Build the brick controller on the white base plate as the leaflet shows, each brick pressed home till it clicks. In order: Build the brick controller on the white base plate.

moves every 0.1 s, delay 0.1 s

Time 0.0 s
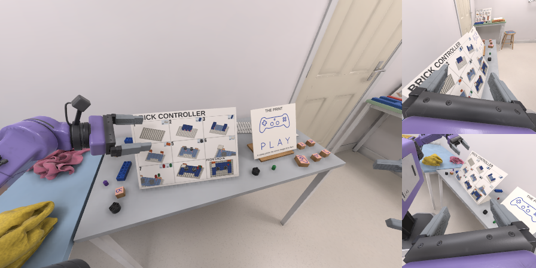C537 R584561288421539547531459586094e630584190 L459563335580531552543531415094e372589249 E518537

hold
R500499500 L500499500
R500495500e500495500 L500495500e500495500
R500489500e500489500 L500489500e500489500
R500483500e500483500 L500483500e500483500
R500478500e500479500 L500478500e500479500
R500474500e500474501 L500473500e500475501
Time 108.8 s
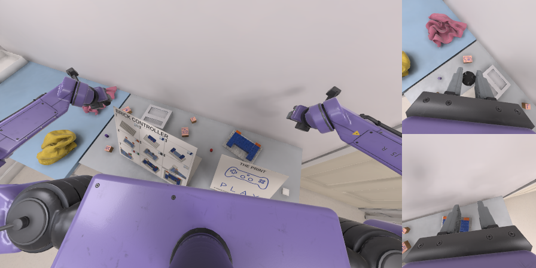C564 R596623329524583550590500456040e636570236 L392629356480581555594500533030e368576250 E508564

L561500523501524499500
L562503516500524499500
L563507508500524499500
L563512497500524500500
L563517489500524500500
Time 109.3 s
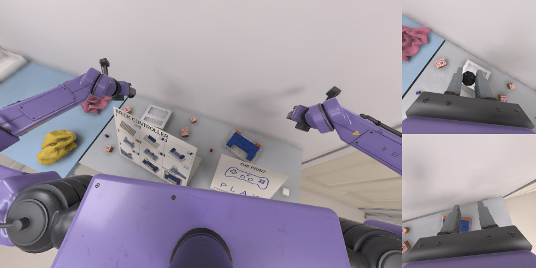C564 R596623329525583550590500456040e636570236 L419629366501581558600500498030e371571266 E508564

L564519483500524500500
L564520481500524499500
L564520480500524499500
L563520481500524499500
L563520480499524500500e519500534
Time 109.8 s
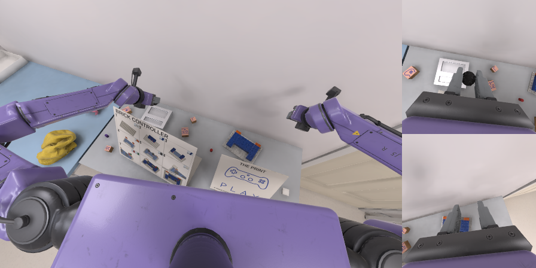C564 R596623329525583550590500456040e636570236 L447637360522581555593500463030e375569277 E508564

L563520480499524500500
L563520480499524500500
L563520480500524499500
L562519480500523499500
L562519479500523499500
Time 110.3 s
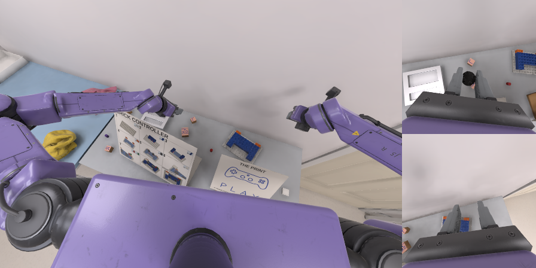C564 R596623329525583550590500456040e636570236 L475646352539582543573500432030e384569293 E508564

L562519480500524500500
L562519479500524500500
L561520480500524500500e547509531
L561520479500523500500e549509528
L561519480500524500500e553511525
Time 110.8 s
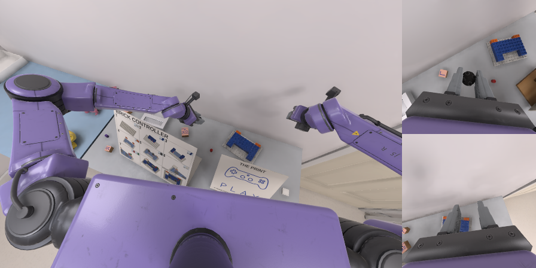C564 R596623329525583550590500456040e636570236 L502654344552582526545500411030e402570308 E508564

L561519479500524500500
L560519480500524500500
L560519480500523499500
L560519480500523499500
L560519480500523500500
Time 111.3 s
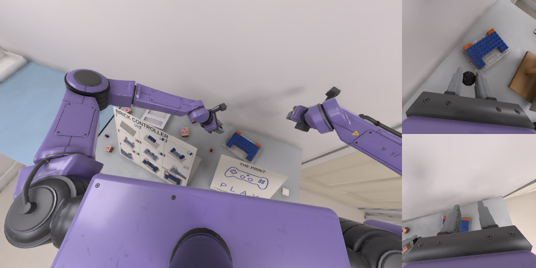C564 R596623329525583550590500456040e636570236 L529663335557582506510500401030e426576318 E508564

L557520481500523500500
L552522482500521500500
L538524487500515499500
L522523492501509500500
L508517498
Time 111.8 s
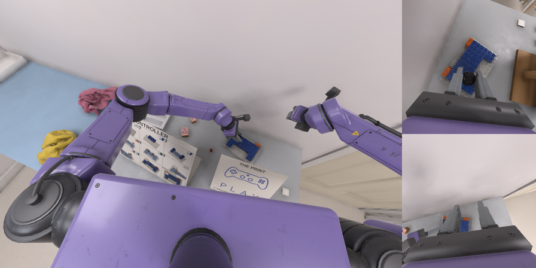C564 R596623329524583550590500456040e635570236 L553672327556582486477499403030e449589317 E508564

hold
hold
hold
hold
L500505500
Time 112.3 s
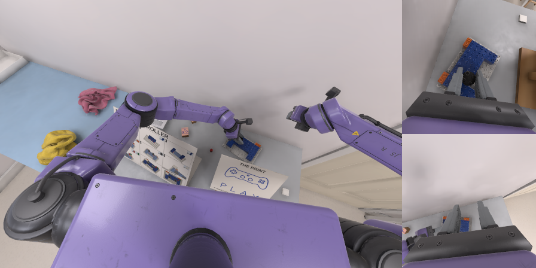C564 R596623329524583550590500456040e636570236 L555676326555582486474500403030e452593315 E508564

L500509501
L500513500
L500512501
L500510500
L501507500
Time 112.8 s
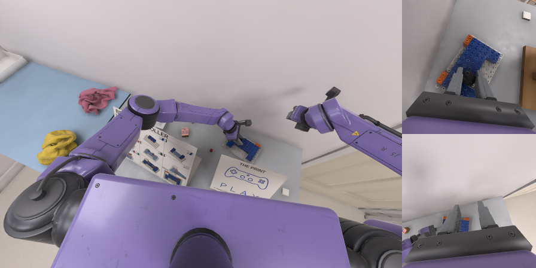C564 R596623329524583550590500456040e636570236 L555680327555582486475500403030e453595314 E508564

L501504500
hold
hold
L499502500
L499504499
L499506499
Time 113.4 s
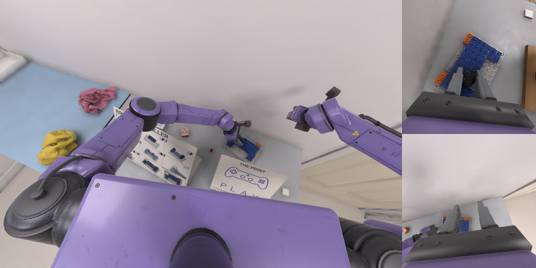C564 R596623329524583550590500456040e636570236 L555682327555582486474500403030e454597314 E508564

L498508499
L498510499499500501500
L498510498
hold
L498508498
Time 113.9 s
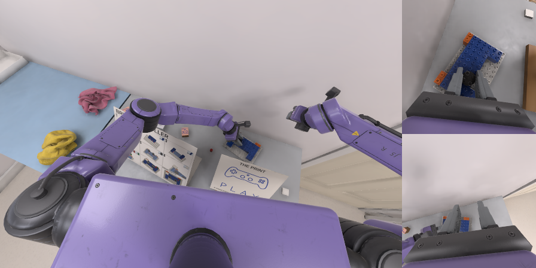C564 R596623329524583550590500456040e636570237 L555683327556582486475500403030e454598314 E508564

L499504499
L499500500500500500500
hold
L500499500
hold
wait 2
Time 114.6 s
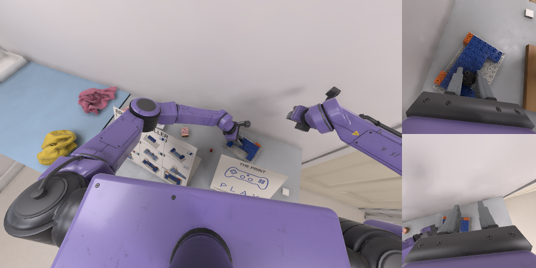C564 R596623329524583550590500456040e636570236 L555683327556582486475500403030e454597313 E508564

L500500500500500500528
hold
hold
hold
L499498500
L499489500
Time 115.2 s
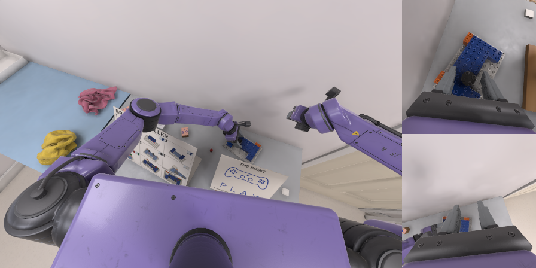C564 R596623329524583550590500456040e636570236 L555683327556582486475500403058e454597313 E508564

L497478501500498500500
L486467504500493500500
L472462509500487499500
L459461513500482499500
L452464515499479498500
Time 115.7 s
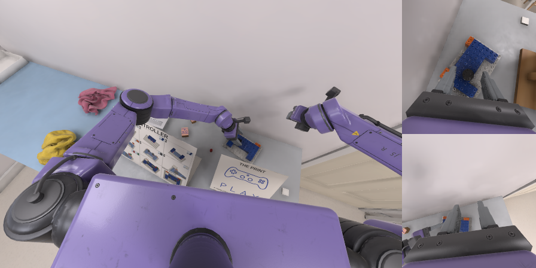C564 R596623329524583550590500456040e635570236 L551673328557582490482501402058e447589317 E508564

L449467516499478498500
L448469516499477498500
L448469516500477498500
L447469516500477498500
L447469516500477498500
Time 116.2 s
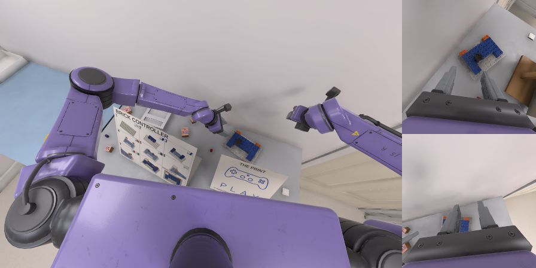C564 R596623329524583550590500456040e636570236 L529658335559580509515500401058e425573318 E508564

L446469517500476499500
L446469517500476499500
L446469517501476499500
L446469517501477499500
L446469517501477499500
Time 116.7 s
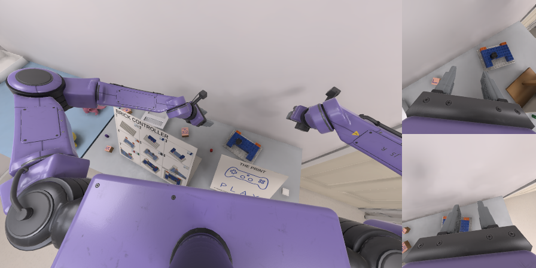C564 R596623329524583550590500456040e636570236 L506644341555578530548500412058e401567308 E508564

L445469517501476499500
L444470517501476499500
L444469517501476499500
L444469517501476499500
L444469517501476500500
